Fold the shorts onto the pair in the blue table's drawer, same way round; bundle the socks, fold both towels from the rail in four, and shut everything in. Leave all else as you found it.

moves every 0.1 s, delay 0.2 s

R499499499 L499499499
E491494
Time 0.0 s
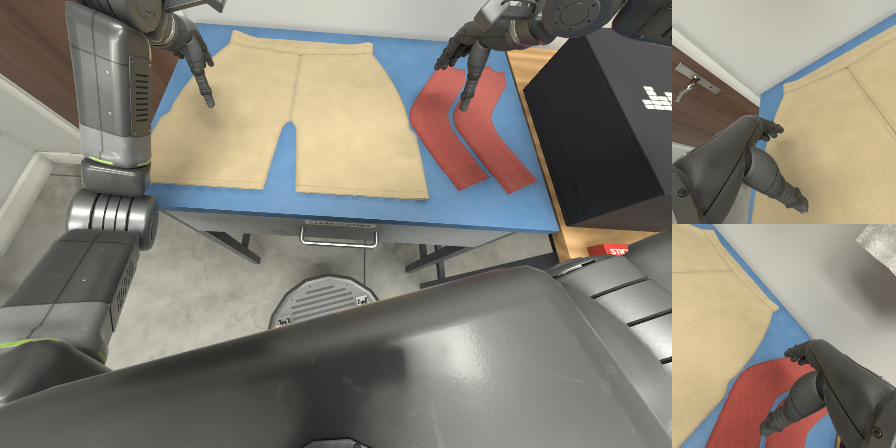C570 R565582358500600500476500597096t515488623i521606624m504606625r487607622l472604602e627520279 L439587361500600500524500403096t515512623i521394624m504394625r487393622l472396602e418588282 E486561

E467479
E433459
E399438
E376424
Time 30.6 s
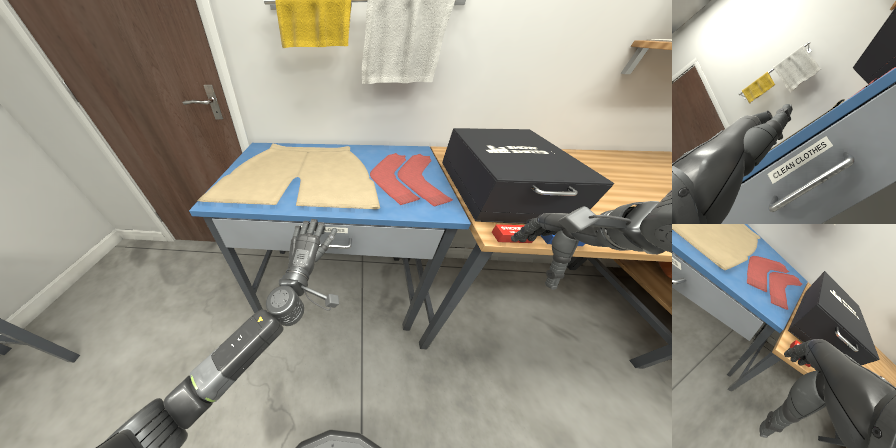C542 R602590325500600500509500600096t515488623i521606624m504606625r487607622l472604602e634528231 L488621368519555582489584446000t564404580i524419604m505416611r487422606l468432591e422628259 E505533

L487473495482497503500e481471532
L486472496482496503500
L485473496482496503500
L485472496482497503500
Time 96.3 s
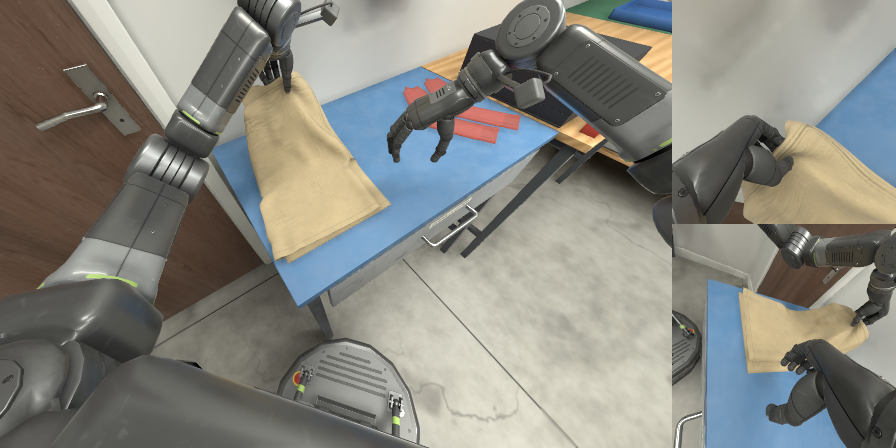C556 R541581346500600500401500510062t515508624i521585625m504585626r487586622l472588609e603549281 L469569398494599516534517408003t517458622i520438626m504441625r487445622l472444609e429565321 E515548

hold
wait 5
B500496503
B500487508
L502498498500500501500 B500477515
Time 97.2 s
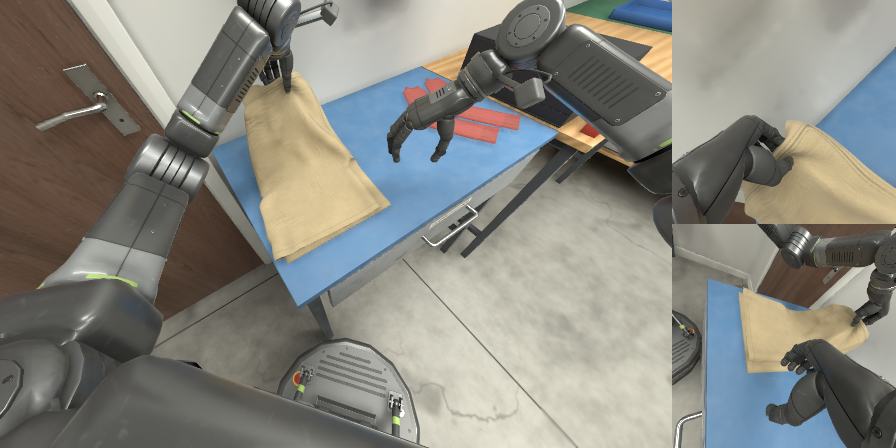C556 R541581346500600500401500510062t515508624i521585625m504585626r487586622l472588609e603549281 L469569398495599516534517408003t517458622i520438626m504441625r487445622l472444609e430565321 E515548

B501468520
B501459525
L501498499 B501451531
B502445535
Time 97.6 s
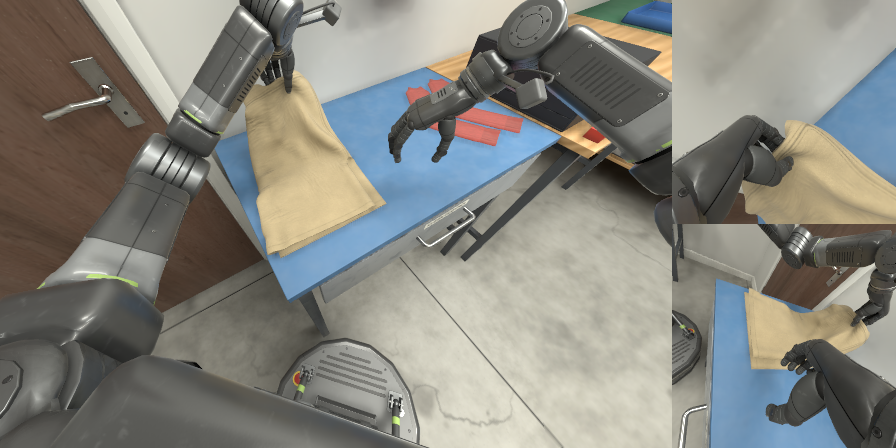C556 R542581346500600500401500510062t515508624i521585625m504585626r487586622l472588609e602549280 L470568398494599516534517407003t517458622i520438626m504441625r487445622l472444609e430565322 E515548

B503440539
B503437541
B502433543
B502431544
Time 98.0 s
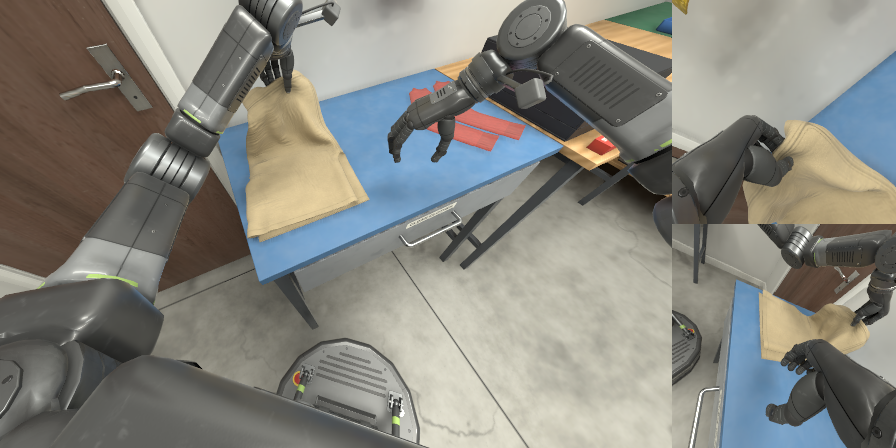C556 R542581346500600500401500511062t515508624i521585625m504585626r487586622l472588609e601549280 L469568398494599516534517407003t517458622i520438626m504440625r487445622l472444609e428565323 E515548

Lm501510496 B503431544
B503433543
B503435542
B502439539
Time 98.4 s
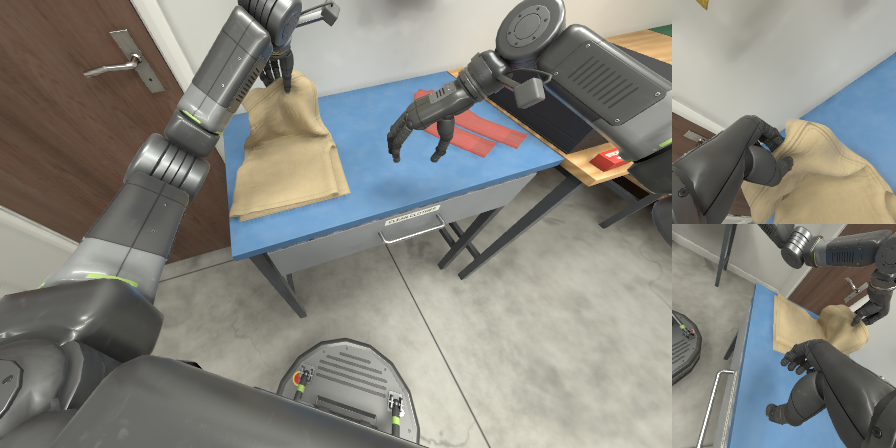C556 R541581346500600500401500510062t515508624i521585625m504585626r487586622l472588609e603549282 L469568398494598516534517407004t517458622i520438626m504440625r487445622l472444609e430565321 E515548

B502445535
B501452530
B501459526
B501467521
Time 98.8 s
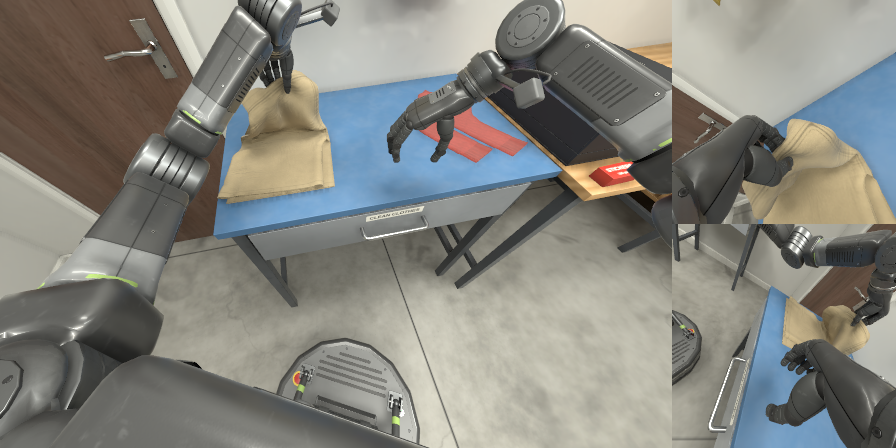C556 R541581346500600500401500510062t515508624i521585625m504585626r487586622l472588609e600549281 L469568398494598516534517407004t516458622i520438626m504440625r487445622l472444609e428565323 E515548

B501476515
B500486509
hold
hold
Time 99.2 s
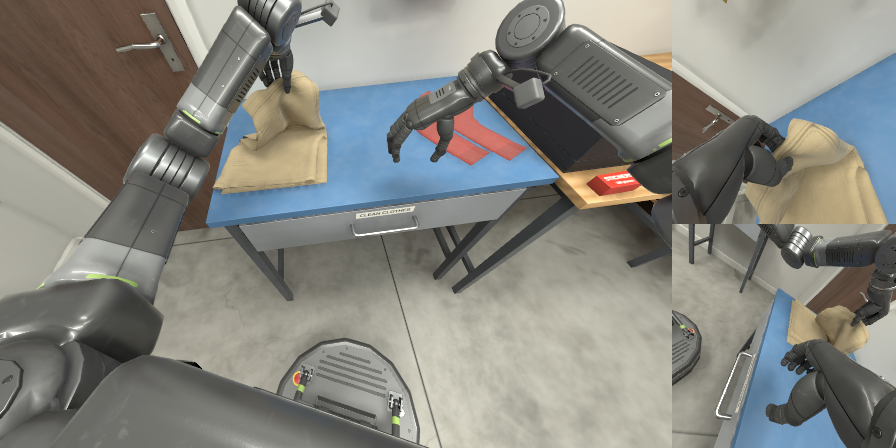C556 R541581346500600500401500510062t515508624i521585625m504585626r487586622l472588609e602549281 L469568398494598516534517408004t516458622i520438626m504440625r487445622l472444609e429565321 E515548

hold
hold
hold
hold
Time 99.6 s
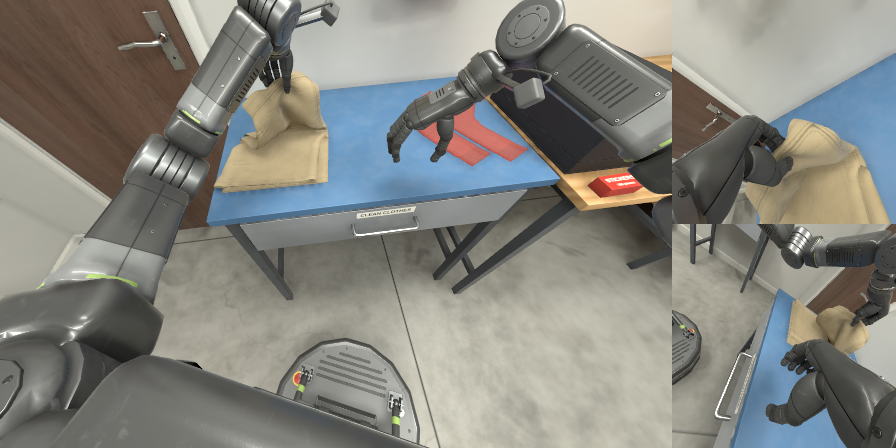C556 R541581346500600500401500510062t515508624i521585625m504585626r487586622l472588609e603549281 L469569398494599516534517407004t516458622i520438626m504440625r487445622l472444609e430565321 E515548

hold
hold
hold
hold
L501506490505502501500
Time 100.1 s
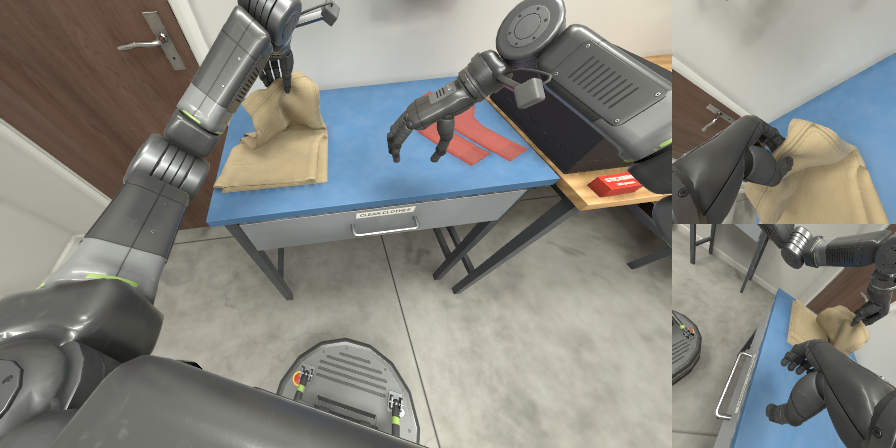C556 R541581346500600500401500510062t515508624i521585625m504585626r487586622l472588609e603549281 L469568398494599516534517407004t516458622i520438626m504440625r487445622l472444609e430565321 E515548

L502513480510505503500
L502517476511506504500
L502515477511506503500
L503517477511506503500
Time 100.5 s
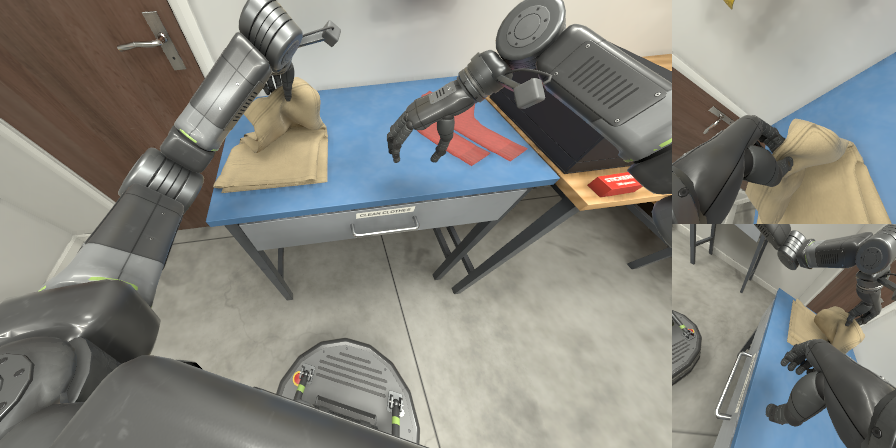C556 R541581346500600500401500510062t515508624i521585625m504585626r487586622l472588609e603549281 L469572394493597523530525408004t516458622i520438626m504440625r487445622l472444609e425570318 E515548

L503517477511506503500
L503517480510505503500
L502518482510504502500
L502519484510504502500
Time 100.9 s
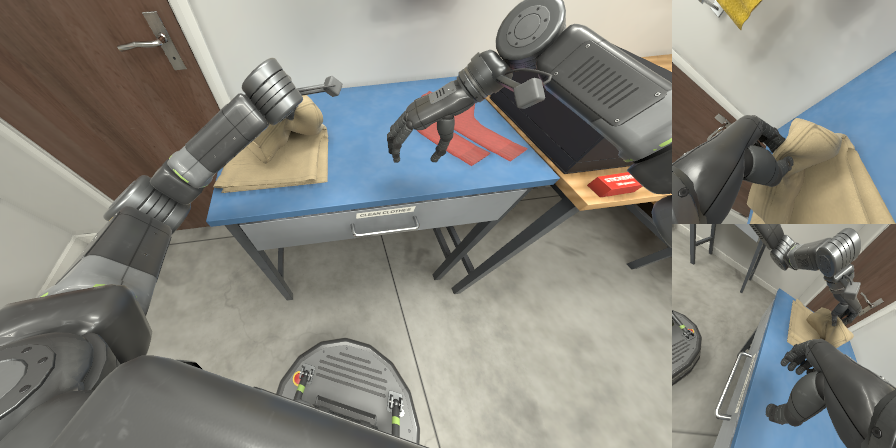C556 R541581346500600500401500510062t515508624i521585625m504585626r487586622l472588609e603549281 L470580384491590542519543412003t517457622i520438626m504440625r487445622l472444609e415579312 E515548

L502520484510504502500e484512485
L502519484510503501500i500521492e485510485
L502518485510503501500
L502517486509503502500r501501500
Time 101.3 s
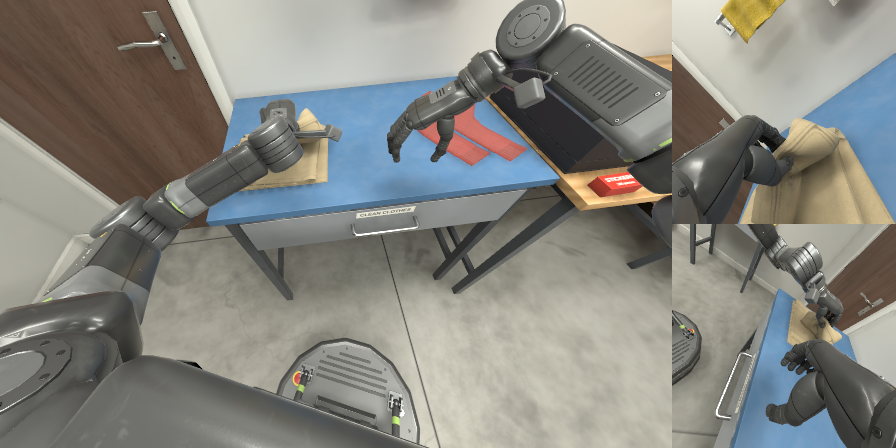C556 R541581346500600500401500510062t515508624i521585625m504585626r487586622l472588609e603549281 L471588378491583555513556418003t517457622i520438626m504440625r487445622l472444609e408585305 E515548

L502517488508501502500t502475487l500501500
L502516489508500501500
L502514490508500501500
L501508493
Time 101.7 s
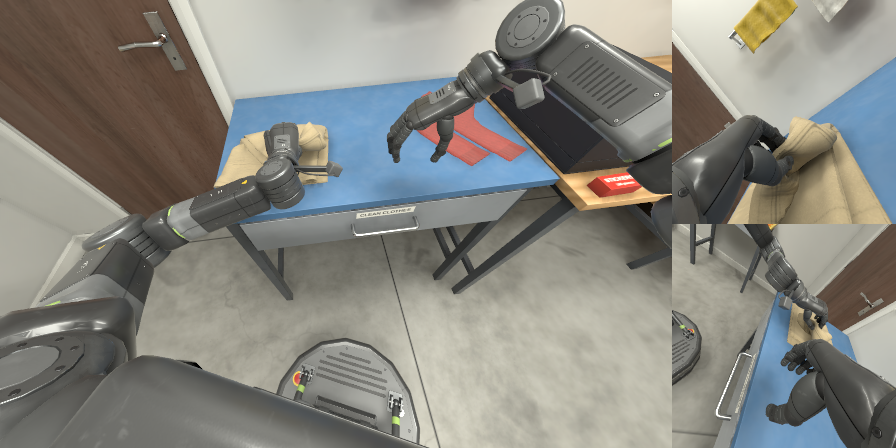C556 R541581346500600500401500510062t515508624i521585625m504585626r487586622l472588609e603549281 L472596374491575566510567426003t518457622i521438626m504440626r488446622l472444609e404590299 E515548

hold
hold
hold
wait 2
L499499500
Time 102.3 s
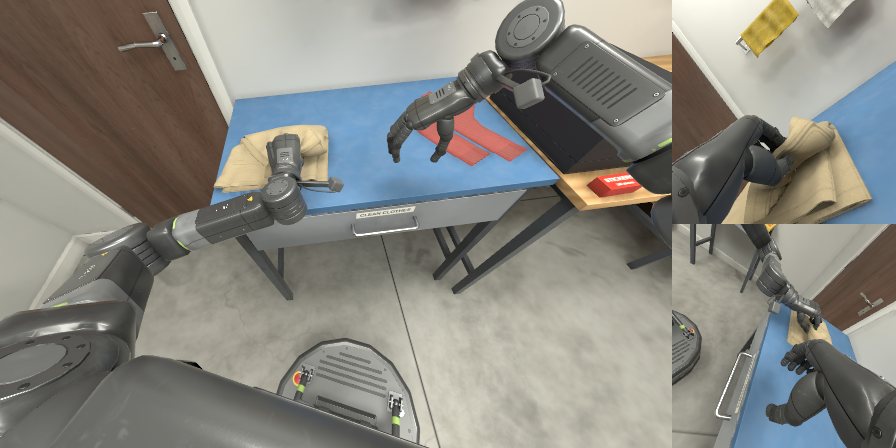C556 R541581346500600500401500510062t515508624i521585625m504585626r487586622l472588609e603549281 L472599372491571570509570430003t518457622i521438626m504440626r488446622l472445609e403593297 E515548

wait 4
E503494
E513475
E525455
E529446
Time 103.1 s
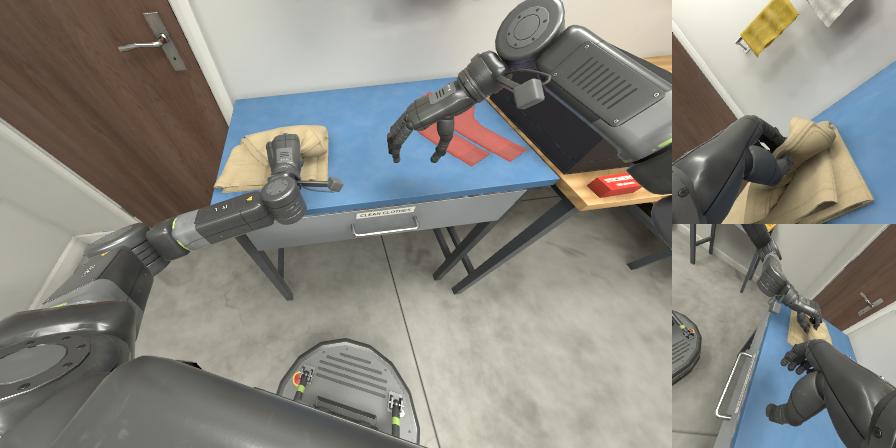C556 R542581346500600500401500511062t515508624i521585625m504585626r487586622l472588609e603549281 L472599372491571570509570429003t518457622i521438626m504440626r488446622l472445609e403593297 E515548

E523458
hold
hold
hold
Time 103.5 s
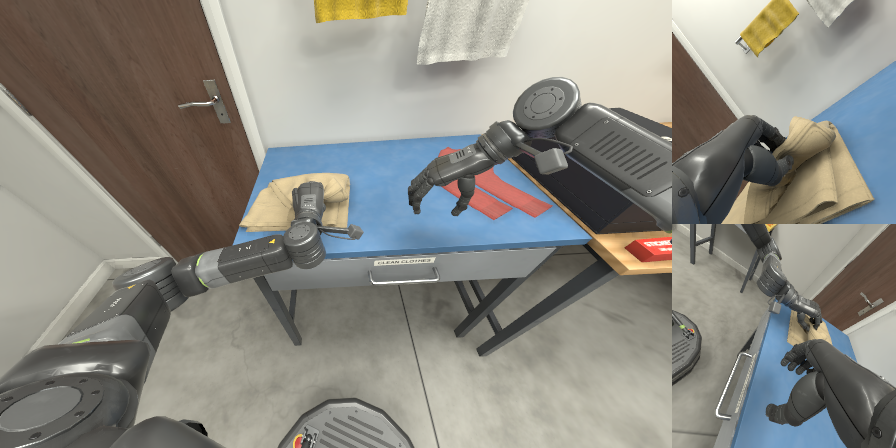C545 R553585339500600500402500521062t515508624i521585625m504585626r487586622l472588609e607553268 L487603372498571570502570429003t518457622i521438626m504440626r488446622l472445609e410596304 E521537

hold
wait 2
L500501495
L500503491
L500505489
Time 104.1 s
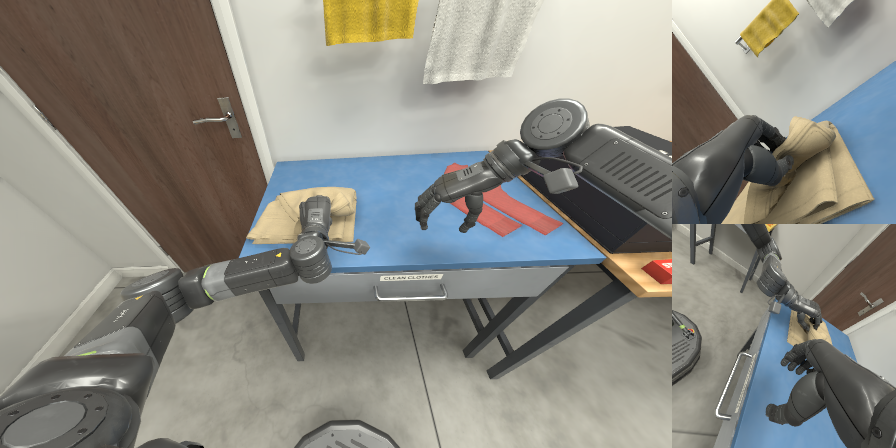C543 R555585338500600500403500523062t515508624i521585625m504585626r487586622l472588609e608553266 L489603372499571570500570429003t518457622i521438626m504440626r488446622l472445609e412597306 E522535

L501504489
L501502493t500488494i499512495m500502497r499494501l499493502
Lt498513502i500494499m500488500r499485501l498484502
Lt497530503i500482500m500482500r500475500l500475501
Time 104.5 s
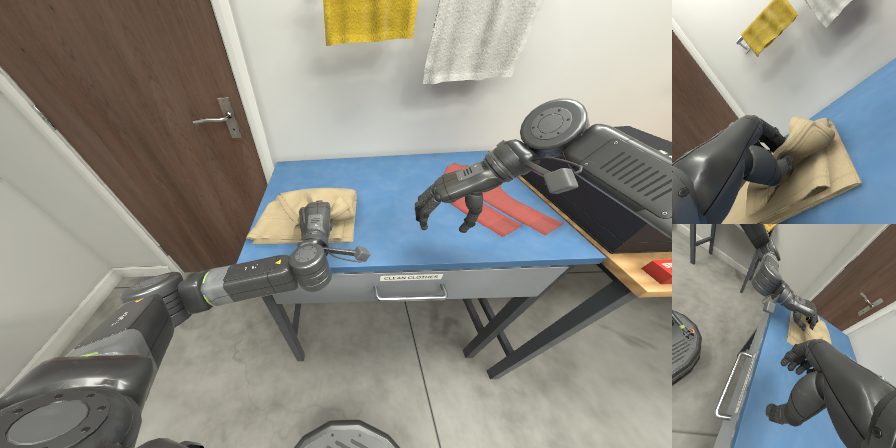C543 R555585338500600500403500523062t515508624i521585625m504585626r487586622l472588609e608553266 L489605369499571570500570429003t518457622i521438626m504440626r488446622l472445609e411598304 E522535

L500499499t498533502i500479499m500483500r501481499l501480499
Li500485500m500487500l500486498
Lt500509500i500495500r500494499l501494499
Lm500497500
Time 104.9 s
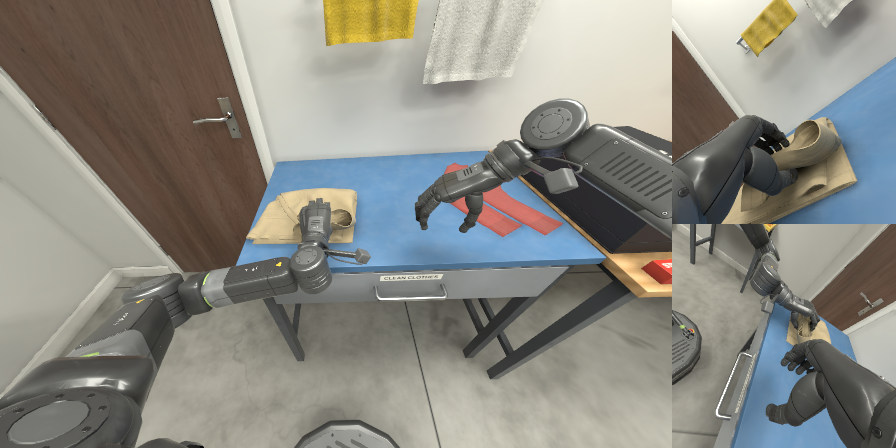C543 R555585338500600500403500523062t515508624i521585625m504585626r487586622l472588609e608553266 L489606368499571570500570429044t515482625i521422626m504423625r487423623l472421611e411598304 E522535

Lt499504500l501499500
Lt499505500r500499500
hold
Lt499506500
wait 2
